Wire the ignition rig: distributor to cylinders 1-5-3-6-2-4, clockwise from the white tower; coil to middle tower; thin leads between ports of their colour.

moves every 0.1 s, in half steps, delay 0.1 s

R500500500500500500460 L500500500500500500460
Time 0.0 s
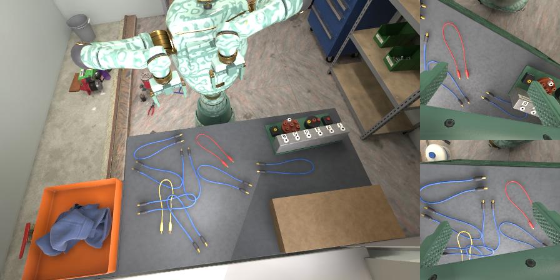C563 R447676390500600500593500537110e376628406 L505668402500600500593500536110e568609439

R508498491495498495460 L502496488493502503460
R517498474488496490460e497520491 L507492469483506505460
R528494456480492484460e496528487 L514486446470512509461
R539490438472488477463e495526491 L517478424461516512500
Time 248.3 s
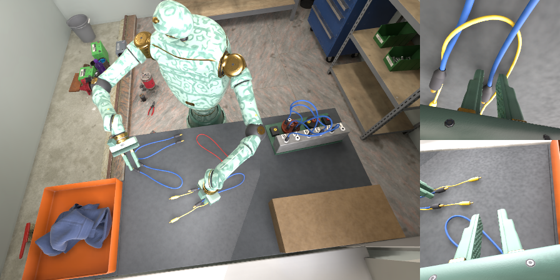C563 R403714327535557426410500457023e348695431 L473753300471594481554500416018e536710365

L500504502
L500506502
L500508500
L500508500
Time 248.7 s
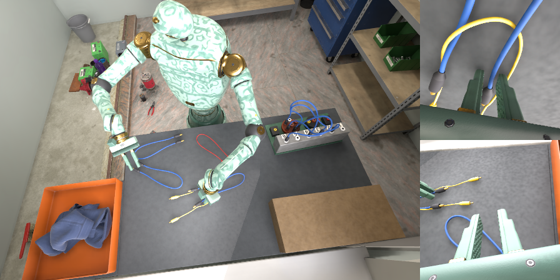C563 R403714327535557426410500457023e348695431 L473754300471594481554500416018e536710365

L500498500
hold
hold
hold
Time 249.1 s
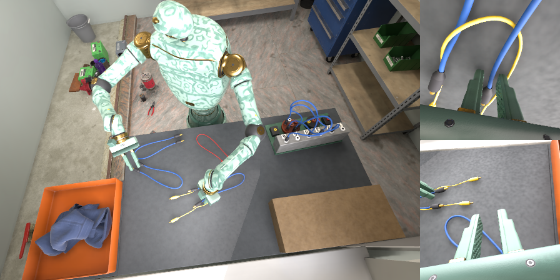C563 R403714327535557426410500457023e348695431 L473754300471594481554500416018e536710365

hold
hold
L500498498502500500538
hold
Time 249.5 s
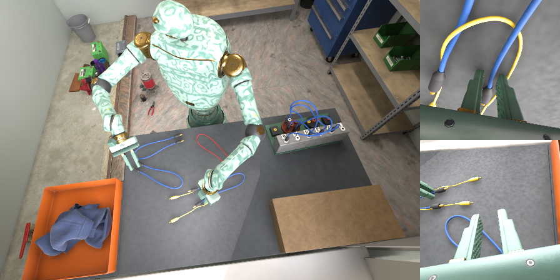C563 R403714327535557426410500457023e348695431 L473754300471594481554500416021e536710365

L502496500
L502498500
hold
hold
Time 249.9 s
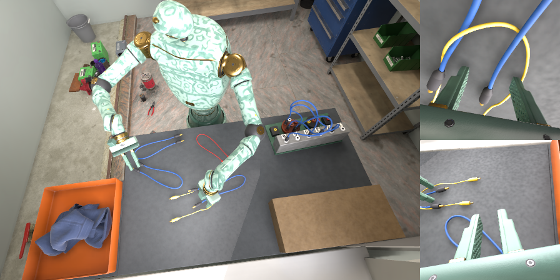C563 R403714327535557426410500457023e348695431 L473754299471594482554500416056e536710365

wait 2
L494498497500500502471
L489498494
L482500489
L478500486
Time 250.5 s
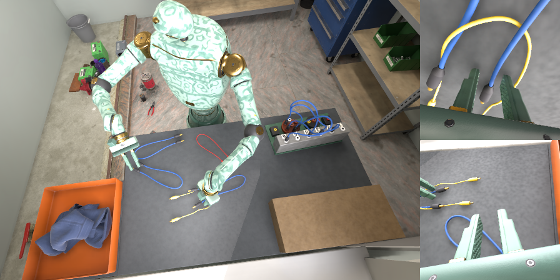C563 R403714327535557426410500457023e348695431 L472754298470594482554501416027e534709364

L478498486
L482496489498500500500
L487498494
L491500494
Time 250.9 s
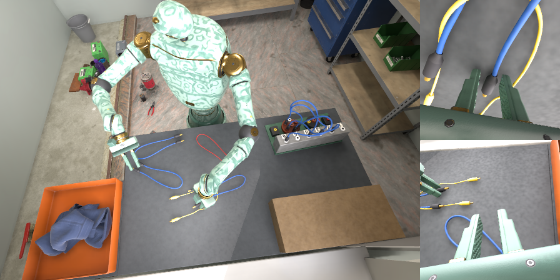C563 R403714327535557426410500457023e348695431 L467754295471594482554500416027e527708362

hold
hold
hold
R500498502500500500528 L502500502500500500473
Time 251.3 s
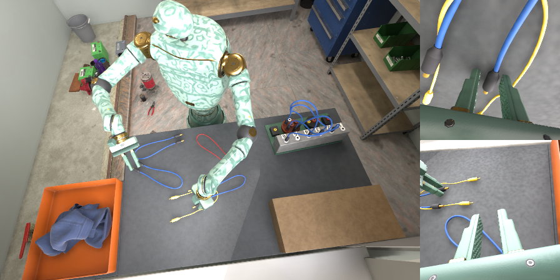C563 R403714327535557426410500457023e348695431 L466754295471594482554500416027e526708362

hold
hold
hold
L500490500
L500472500
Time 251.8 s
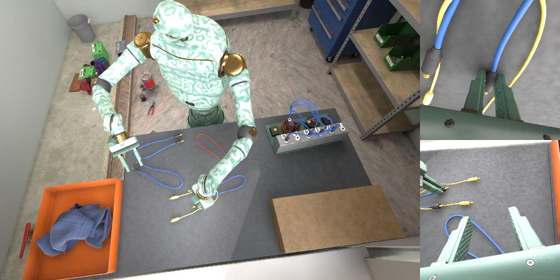C563 R403714327535557426410500457051e348695431 L466754295471594482554500416014e527708362

L496452501500502500500
L489438504500504500500
L478428512500512498500
L467426525503524496500
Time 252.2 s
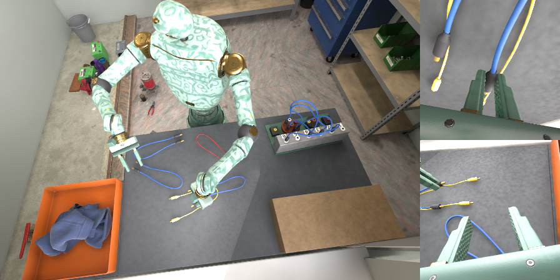C563 R403714327535557426410500457051e348695431 L465745295470594482553500415014e527704361

R502498502 L459428536503534494500
L458430541503540494500
R502498502 L460430546503542494500
R504498503 L461432548503544494500
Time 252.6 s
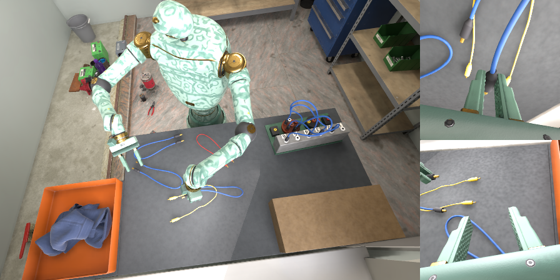C563 R403714327535557426410500457051e348695431 L457729302471595490531500405014e523694357

R503496505 L465432551501546492500
L469432551501546492500
R501496504 L474432554501548492500
R502496502 L478432555499550492500
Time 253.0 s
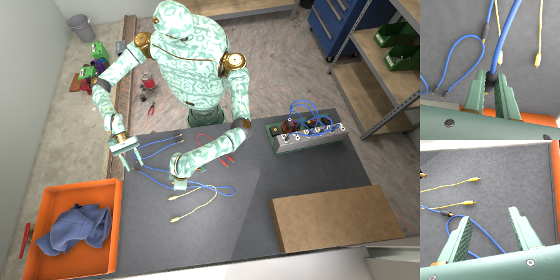C563 R403713328535557426410500457051e348695431 L449715313475597500496500400014e518683356

R504494503498500500500 L480432555497550491500
R503494505 L485430554497552491500
R501496504 L486428556497554491500
R501494504 L490428555495554491500
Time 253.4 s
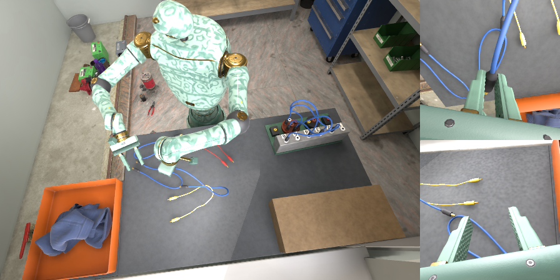C563 R404712328535556425410500457051e347695431 L445700325483598507458499409014e513670356

R503494505 L495428552493556491500
R503492505500498500500 L500426549492558490500
R504492503 L504424545491560492500
R503492505 L507424542489560494500
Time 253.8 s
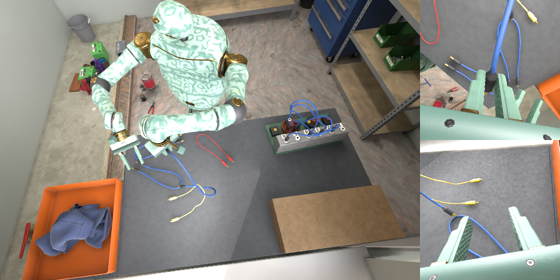C563 R404711329536556425410500457051e347694432 L444684337493600507424500435014e510655359

R505492505498500500500 L512424535489560494500
R503490505 L517424529489560494500
R503490505 L525424523486558498500
R503490505 L536424514484560499500
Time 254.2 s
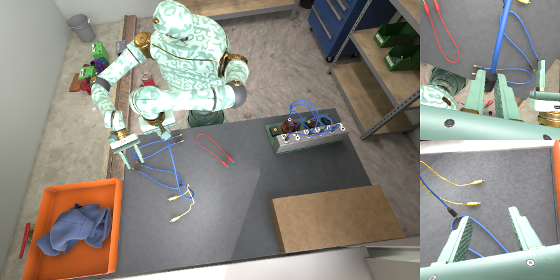C563 R405710330536556425410500457051e347694432 L446668344500600500403500476014e510640366

R505490505 L543424508484560499500
R505488505 L544424504484558501500
R503488505498498500500 L539424497483558503500
R503486505 L534422490483558505500
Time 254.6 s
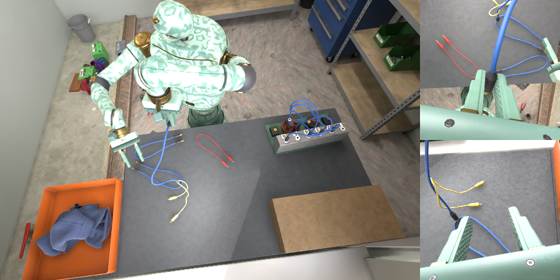C563 R405708331536556425410500457051e346693432 L455651346497599489402500520014e518629373

R505486505 L525422484483558507500
R505484507 L518422479480558511500
R505484507 L512428478482554513500
R505484505498500498500 L504440478485544514500
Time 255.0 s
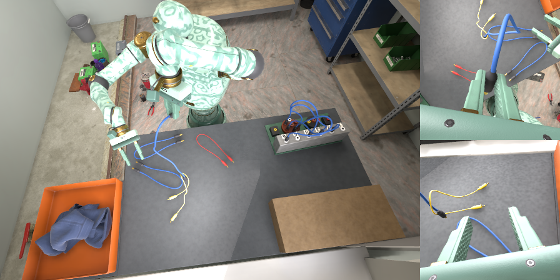C563 R406705332537555425410500456051e346692432 L460634343484597480421500561014e523623380

R503486505 L497454483488534510500
R501490504 L494468489490524508500
L495482495495514505500
L498492498
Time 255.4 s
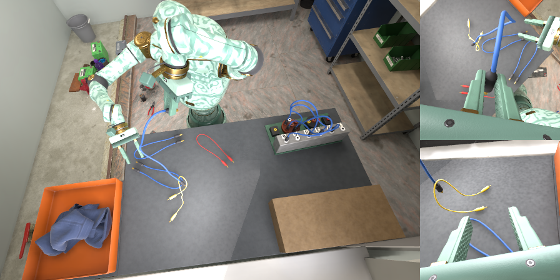C563 R407702333537554425410500456051e346691432 L460624339470593477440500580014e522621381

R502498500
hold
hold
L502500502500500502500
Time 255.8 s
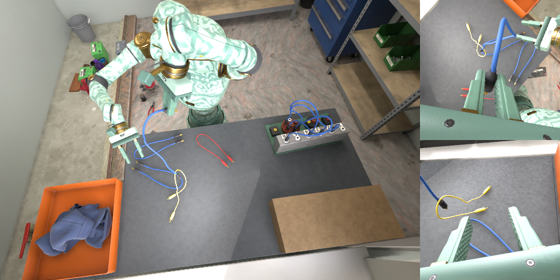C563 R407702333537554425410500456051e346691432 L460623339469593478442500581014e521621381

hold
hold
hold
hold
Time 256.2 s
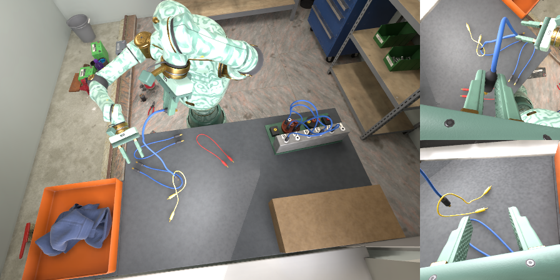C563 R407702333537554425410500456051e346691432 L460623339469592478442500581014e522621381

hold
hold
hold
hold
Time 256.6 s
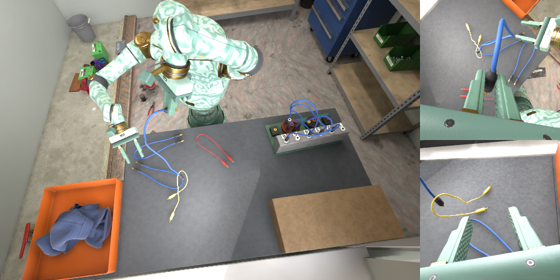C563 R407702333537554425410500456051e346691432 L460623339469592478442500581014e522621381

hold
hold
hold
hold
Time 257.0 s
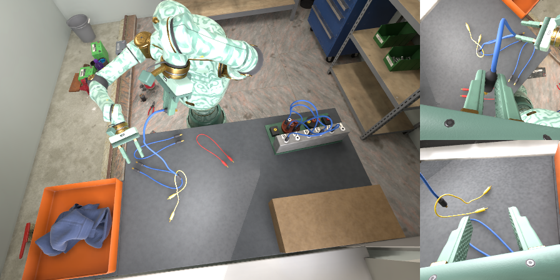C563 R407702333537554425410500456051e346691432 L460623339469592478442500581014e522621381

hold
hold
hold
hold
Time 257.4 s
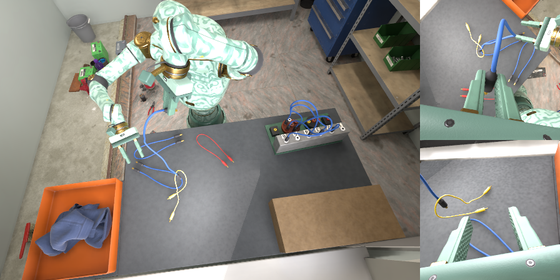C563 R407702333537554425410500456051e346691432 L460623339469592478442500581014e522621381

hold
hold
L511496498
L519494495
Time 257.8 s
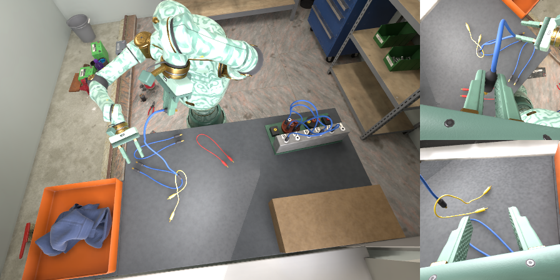C563 R407702333537554425410500456051e346691432 L460623339469592478442500581014e522621381

L530492491
L539490488
L545488487
L547488486
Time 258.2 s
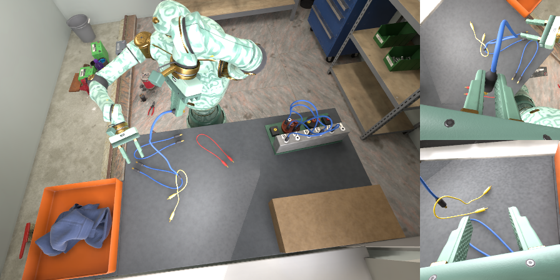C563 R407702333537554425410500456051e346691432 L467621336468592478442500581014e525621382

L547488486
L545488487
L539490488
L532492491
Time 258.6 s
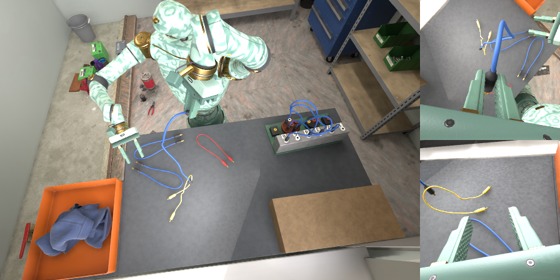C563 R407702333537554425410500456051e346691432 L477619333468592478442500581014e528620383

L523494494
L517496497
hold
L502498500
